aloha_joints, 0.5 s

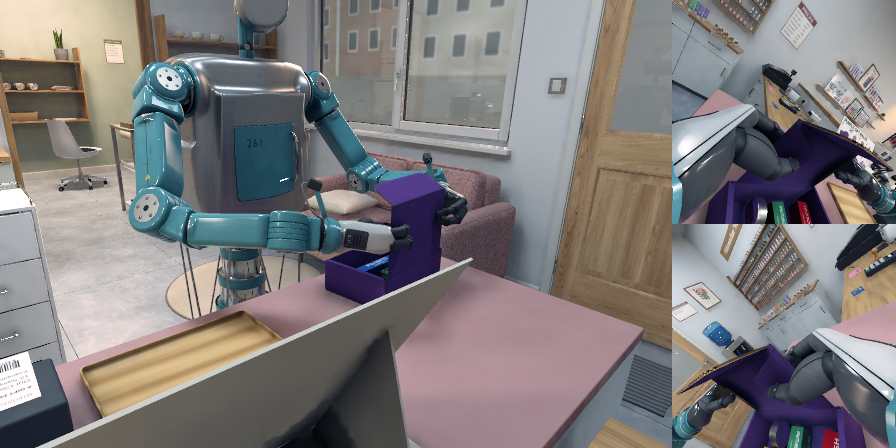R joints 37 24 -29 79 99 -36 23, 595 -66 961, -2 99 -14, 100 1 -8, 14, tips 15 29 125, 21 57 125, 4 58 125. L joints 32 19 -18 82 89 -42 25, 592 82 960, 1 -99 -14, -100 -2 7, 11, tips 15 -32 124, 22 -58 125, 4 -59 126. Torso joints 306. Base. Camera 1012 -741 1223, -62 72 -31, 76 65 2
[0.563, 0.337, -0.318, 1.424, 1.556, -0.735, 0.431, 0.12, 0.015, -0.032, 0.124, 0.022, -0.058, 0.125, 0.004, -0.059, 0.126, 0.654, 0.416, -0.513, 1.376, 1.730, -0.627, 0.393, 0.14, 0.015, 0.029, 0.125, 0.021, 0.057, 0.125, 0.004, 0.058, 0.125, 0.306, 0.000, 0.000, 0.000]

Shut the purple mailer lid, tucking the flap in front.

[0.522, 0.409, -0.238, 1.432, 1.655, -0.809, 0.370, 0.63, 0.016, -0.010, 0.124, 0.021, -0.083, 0.125, 0.004, -0.084, 0.124, 0.608, 0.487, -0.426, 1.385, 1.817, -0.711, 0.322, 0.62, 0.015, 0.008, 0.124, 0.021, 0.080, 0.124, 0.004, 0.082, 0.125, 0.306, 0.000, 0.000, 0.000]
